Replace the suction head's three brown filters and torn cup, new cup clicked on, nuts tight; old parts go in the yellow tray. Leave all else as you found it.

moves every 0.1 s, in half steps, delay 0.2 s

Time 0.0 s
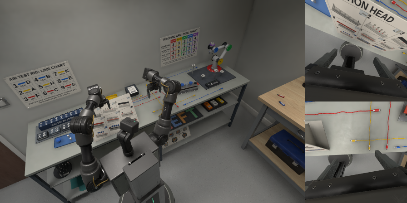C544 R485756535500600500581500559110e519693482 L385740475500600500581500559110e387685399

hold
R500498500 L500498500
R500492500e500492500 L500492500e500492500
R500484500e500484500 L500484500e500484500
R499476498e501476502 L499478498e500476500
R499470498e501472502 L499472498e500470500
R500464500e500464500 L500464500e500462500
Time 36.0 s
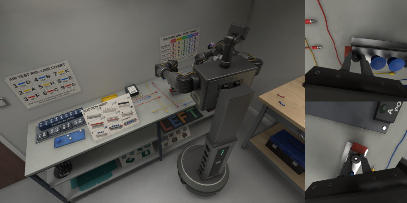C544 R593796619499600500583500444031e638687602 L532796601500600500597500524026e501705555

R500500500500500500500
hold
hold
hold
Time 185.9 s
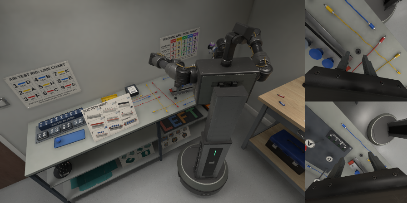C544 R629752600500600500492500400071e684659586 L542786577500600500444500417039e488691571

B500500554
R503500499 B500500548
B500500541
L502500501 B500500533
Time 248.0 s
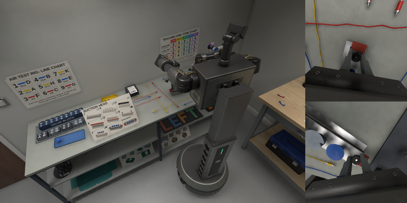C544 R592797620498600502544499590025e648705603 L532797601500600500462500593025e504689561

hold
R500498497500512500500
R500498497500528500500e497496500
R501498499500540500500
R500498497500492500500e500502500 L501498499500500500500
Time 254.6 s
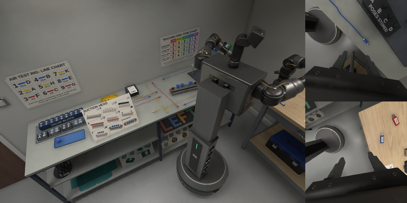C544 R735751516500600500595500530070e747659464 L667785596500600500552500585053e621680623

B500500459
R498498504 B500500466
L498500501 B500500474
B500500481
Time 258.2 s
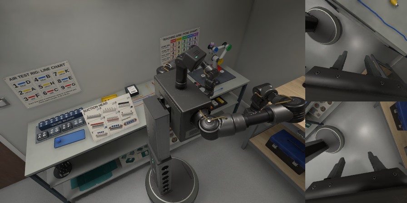C544 R652751445500600500600500507070e651659389 L603785538500600500570500571053e569680573

L486498526500492500500
L474496554500482500500
L460496583500474500500
L453498600500468500500
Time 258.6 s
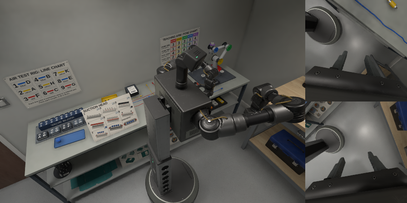C544 R653751445500600500600500508070e651659389 L602785541500600500568500574053e567680574

L449498610500466500500
L449496607500466500500
L449494607500466500500e409506543
L449494607500464500500
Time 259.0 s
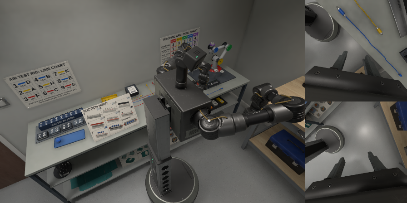C544 R652751445500600500600500508070e651659389 L592785561500600500550500587053e552680585

L449496607500464500500
L449496610500464500500
L450496608500466500500
L450496608501466501500
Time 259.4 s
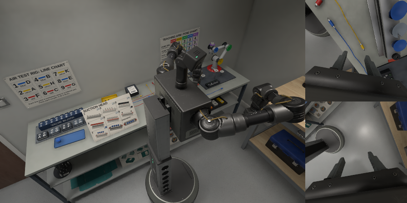C544 R652751445500600500600500507070e651659389 L582784583500600499527500596053e534680592

L452496601501468501500
L457496592503470500500
L469498567501478499500
L481498542500486500500
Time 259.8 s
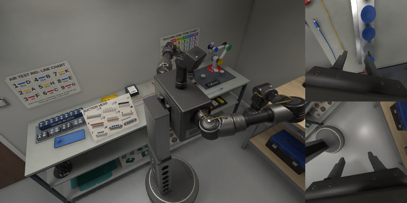C544 R652751445500600500600500507070e651659389 L572783604500600499503501600053e522681595

L491498519
hold
L500500500
hold
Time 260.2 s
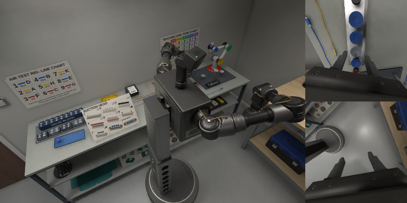C544 R652751445500600500600500507070e651659389 L568783612500600499495501600053e519681596

hold
hold
hold
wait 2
L500516497
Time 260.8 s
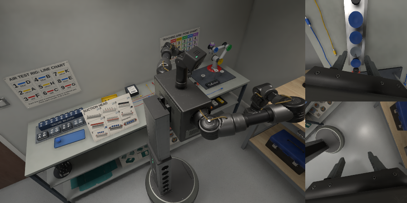C544 R652751445500600500600500508070e651659389 L568783612500600500495500600053e519681596

L500532497
L499542499
L500538500
L500532500
L500524500e507506496
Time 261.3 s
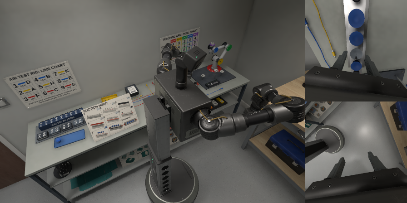C544 R652751445500600500600500508070e651659389 L568788612500600500495500600053e520684595

hold
L500502500
hold
L500500500500500500475
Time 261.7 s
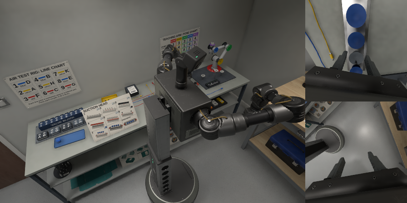C544 R652751445500600500600500508070e651659389 L568793612500600500495500600053e522686595

hold
hold
hold
hold
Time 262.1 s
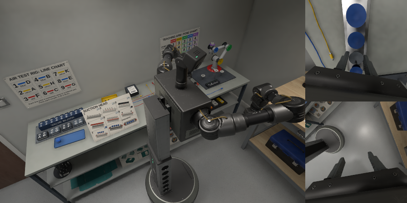C544 R652751445500600500600500507070e651659389 L568793612500600499495501600038e522686595

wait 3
L500482503501496499500
L500462506501494499500
L500442508500492500500
L500438511501492501500
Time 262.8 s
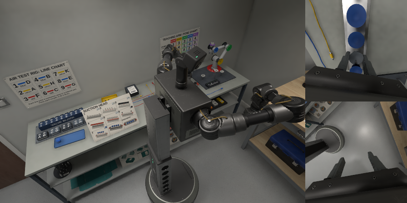C544 R653751445500600500600500507070e651659389 L568791612500600499493501600037e522686595

L500452508501492501500
L500470506
L501486501500498500500
hold
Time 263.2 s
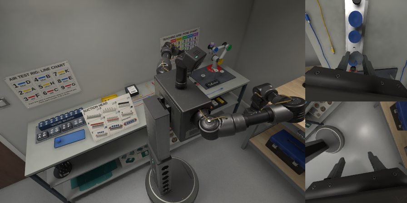C544 R652751445500600500600500507070e651659389 L568781614500600501488500599037e518681596

hold
hold
B497500501
B487500502
B474500505
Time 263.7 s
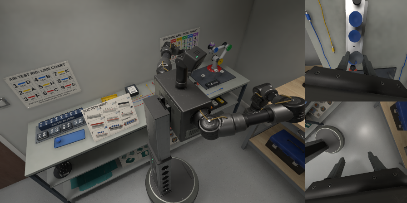C544 R652751445500600500600500508070e651659389 L568780614500600500487500599037e518680596

L493496498 B461500508
B450500511
B441499512
B436499513
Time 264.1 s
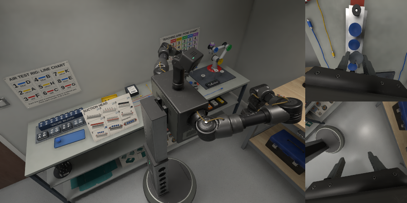C544 R645752444499600500600501509070e643659387 L558780612499600500486500599037e508680592

B435499513
B437499512
B442499511
B452500508
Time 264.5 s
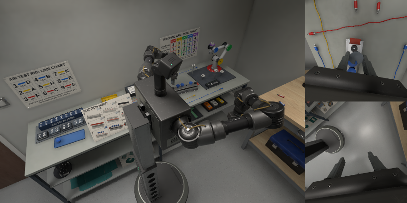C544 R620751437500600500599500512070e622659381 L527780602500600500482500598037e478680581

B462500507
B476500506
B489500504
B498500507
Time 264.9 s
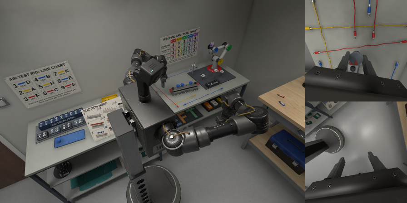C544 R600751431501600500599499515070e604659375 L503779593501600501480500598037e456680571

B501500517
R502502503 B500500532
L493498500 B500500545
L488498501 B500500556
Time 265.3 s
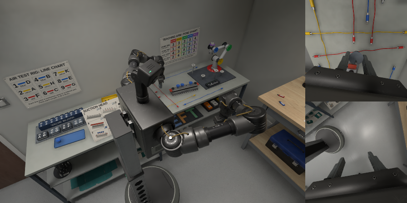C544 R599752433500600500598500518070e603659377 L498780593500600500477500597037e449680569

L491500501 B500500564
R499500503 B500500572
B500500577
R501500502 L500500500 B500500580
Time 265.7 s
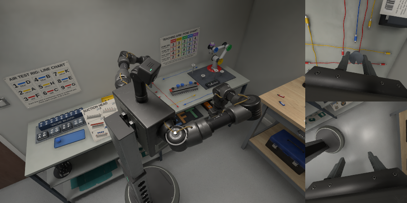C544 R592751453500600500595500532070e606659398 L468779596500600500463500593037e425680565

B500500579
L495498497 B500500578
B500500574
R502500498 B500500566
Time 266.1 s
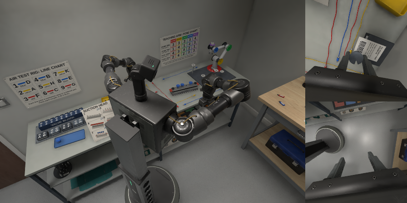C544 R580751482500600500585500553070e604659431 L426780592500600500443500582037e390680552

L504498499 B500500558
B500500547
R504500498 L504498500 B500500534
L504498500 B500500522
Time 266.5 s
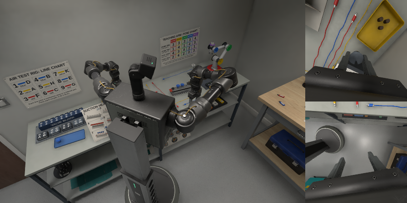C544 R563751503500600500573500568070e597659458 L391780581500600500428500569037e363680535

R504500498
L506500500
R504500498
hold
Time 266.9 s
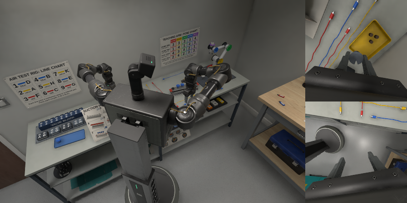C544 R556751510500600500568500574070e594659467 L379780575500600500423500564037e355680528

hold
L498500500
hold
hold
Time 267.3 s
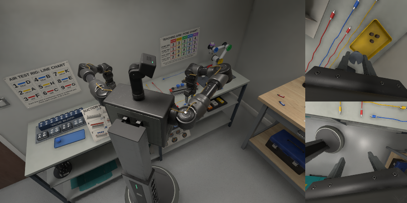C544 R557751509500600500568500573070e594659467 L380780576500600500423500564037e356680528

L502498500
hold
L500500500
L494514504500496500500
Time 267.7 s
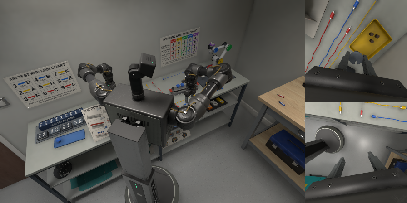C544 R557751509500600500568500573070e594659467 L380780576500600500423500564037e356680528

L488532510500488500500
L484552516500480500500
L480566522500474500500
L480562520500476500500
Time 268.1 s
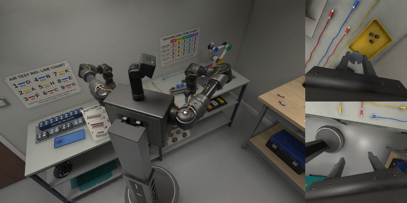C544 R557751509500600500568500573070e594659467 L379783577500600500421500561037e357681529

L486544514500484500500
L494524508502492500500
hold
hold
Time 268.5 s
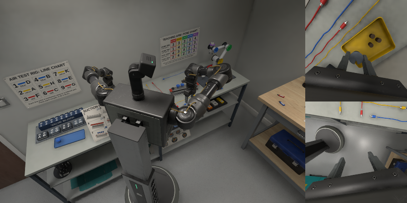C544 R557751509500600500568500573070e594659467 L375794581500600499413500549037e362689532

hold
hold
L494522500
L490542500
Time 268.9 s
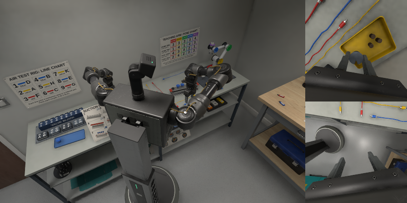C544 R557751509500600500568500573070e594659467 L375795581500600500412500547037e362690532

L494550498
L498542500
L500532500
L500520500
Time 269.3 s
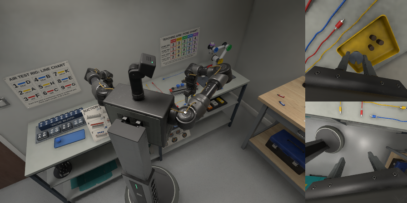C544 R557751509500600500568500573070e594659467 L374802581500600500412500547037e364694532

L500510500
L500506498500500500514
L500502500500500500513
hold
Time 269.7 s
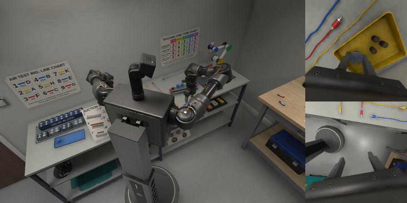C544 R557751509500600500568500573070e594659467 L374807581500600500412500547037e366698533

hold
hold
hold
L500478500
L500454500
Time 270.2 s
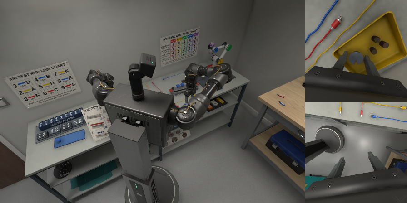C544 R557751509500600500568500573070e594659467 L374808581500600500412500547050e367698533

L500428500
L498416494
L478420482500498500500
L456436468498494500500
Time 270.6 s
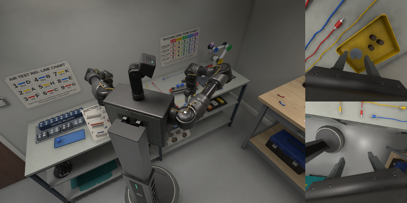C544 R557751509500600500568500573070e594659467 L374800581500600500412500548050e363693532

L440464458498494500500
L438488458498494500500
L450500466
L468502478498496500500
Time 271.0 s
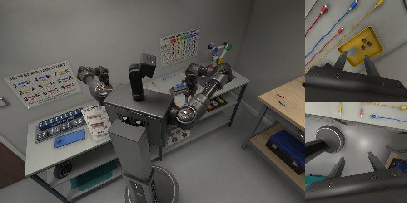C544 R557751509500600500568500573070e594659467 L367786576500600500411500545050e352685525

L488500490
hold
hold
hold
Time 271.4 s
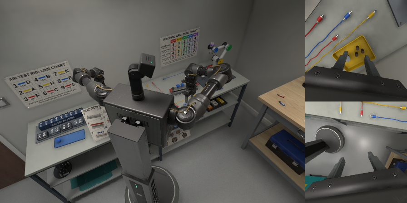C544 R556751509500600500568500573070e594659467 L359786571500600499410500543050e346684520

hold
B500500503
B500500511
B500500524
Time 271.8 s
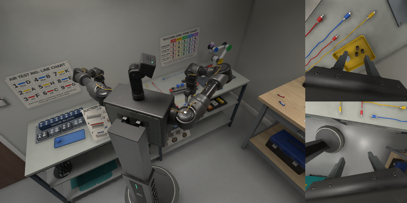C544 R557751509500600500568500573070e594659467 L359786571500600499410500543050e347684520

L498500498 B500500537
R494498502 L494502498 B500500548
B500500558
B500500566
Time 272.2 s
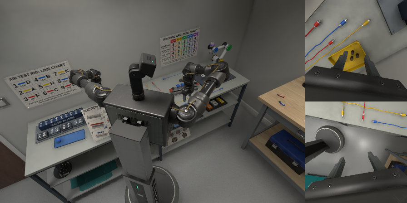C544 R551751514500600500564500577070e591659475 L350786564500600499407500537050e340684513

L498500498 B500500573
R500500500 B500500577
B500500581
L499498497 B500500580
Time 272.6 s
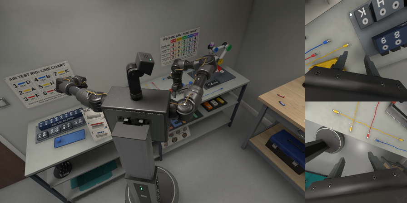C544 R529751529500600500548500588070e576659497 L323787540500600499402500520050e323684489

B500500578
B500500575
B500500570
B500500561
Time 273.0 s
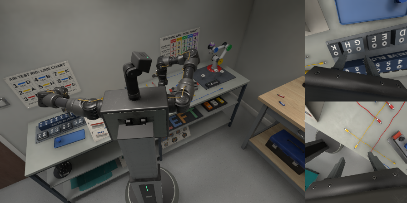C544 R500751541500600500527500596070e553659520 L296786504500600499400500497050e308684454

R503500499 L503500502 B500500552
R503500500 B500500541
B500500529
R504500501 L503498503 B500500517
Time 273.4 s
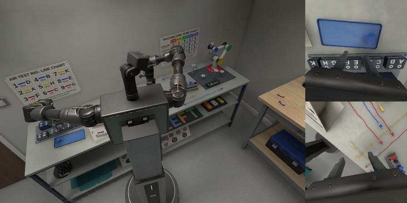C544 R475751545500600500509500600070e531659535 L282786472501600500402501478050e303684424

R507500501 L503498505
hold
hold
R500500500
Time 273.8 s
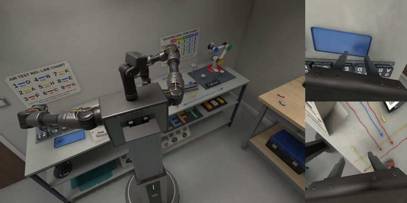C544 R468751545500600500503500600070e524659538 L279787461501600500404501473050e302684415

hold
hold
L494512495500494500500
L487526491500488500500
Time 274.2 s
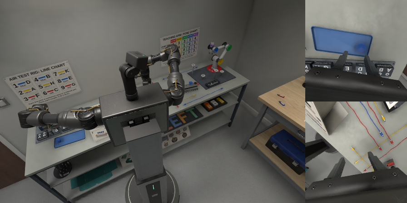C544 R468751546500600500503500600070e524659538 L279786462500600499404500473050e302684416

L482536487502482501500
L481536488502482501500
L485528490502486501500
L490518494500492500500
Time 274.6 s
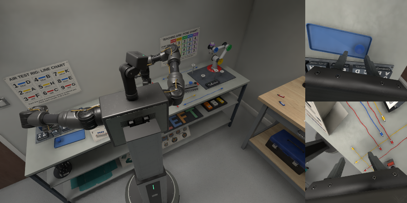C544 R468751546500600500503500600070e524659538 L277791461500600500406500466050e303687417

hold
hold
hold
hold
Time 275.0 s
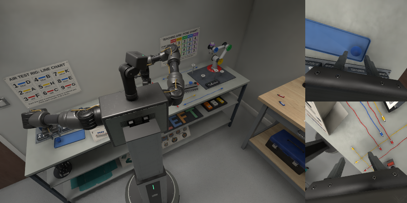C544 R468751545500600500503500600070e524659538 L274795459500600500409500459050e303689418

hold
hold
hold
L500520500
L500538500
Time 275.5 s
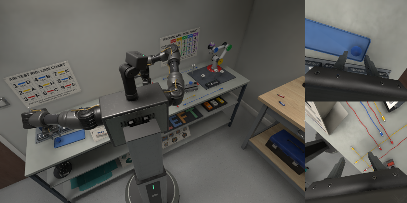C544 R468751545500600500503500600070e524659538 L274795459500600500409500459050e303689418

L500548500
L498544499
L498538499
L500526500
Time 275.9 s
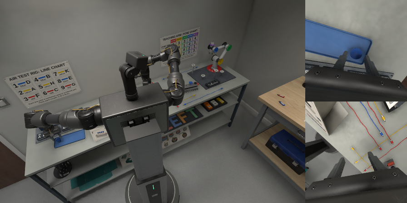C544 R468751545500600500503500600070e524659538 L274801459500600500409500459050e304693421

L502514501
L500504500
hold
L500500497500500500478
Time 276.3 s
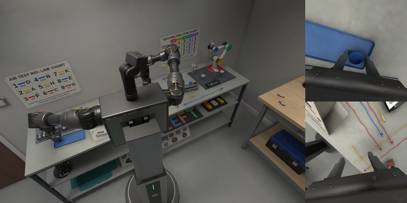C544 R468751545500600500503500600070e524659538 L274807459500600500409500459050e305697423

hold
hold
hold
hold
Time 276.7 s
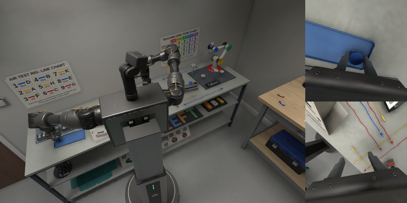C544 R468751545500600500503500600070e524659538 L274808459500600500409500459039e305697423

hold
L502476501
L502448501
L500418500
L502404501
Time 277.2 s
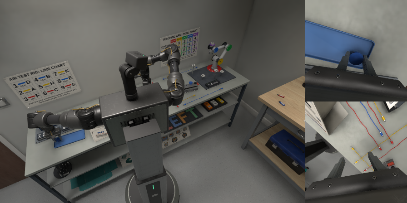C544 R468751546500600500503500600070e524659538 L274805459500600500409500459038e305696422

L514402512500500500500
L527412527
L547444549500504500500
L562474565498506499500e503486540
